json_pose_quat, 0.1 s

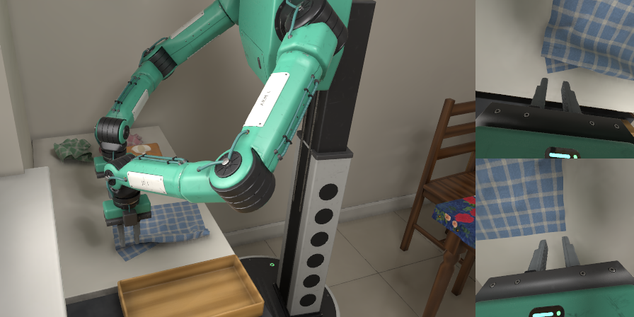R 534 12 849, 0 0 -100, 99 16 0, 27. L 505 236 847, -1 0 -100, -99 -16 1, 25. Base. Camera 501 1206 1633, -24 -84 -49, -97 23 7
{"right": {"position": [0.534, 0.012, 0.849], "rotation": [0.001, 0.647, 0.763, 0.001], "gripper": 0.027}, "left": {"position": [0.505, 0.236, 0.847], "rotation": [0.004, 0.763, -0.646, -0.004], "gripper": 0.025}, "base": [0.000, 0.000, 0.000]}

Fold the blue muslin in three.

{"right": {"position": [0.536, 0.014, 0.841], "rotation": [0.001, 0.653, 0.757, 0.000], "gripper": 0.024}, "left": {"position": [0.507, 0.233, 0.840], "rotation": [0.005, 0.793, -0.609, -0.004]}}
